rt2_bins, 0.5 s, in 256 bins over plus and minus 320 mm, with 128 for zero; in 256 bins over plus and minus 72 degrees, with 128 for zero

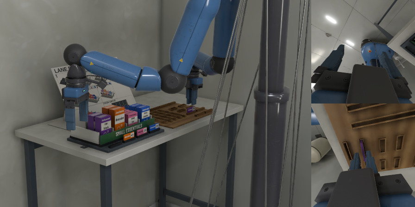R 266 -497 59, 1 1 -100, 91 -41 0, 18. L 495 327 176, 0 0 -100, 0 -100 0, 94. Base. Camera -153 1758 640, 25 -94 -25, -97 -26 0

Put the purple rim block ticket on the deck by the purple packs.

0 128 128 127 128 128 128 207 128 128 128 128 128 128 0 128 128 128
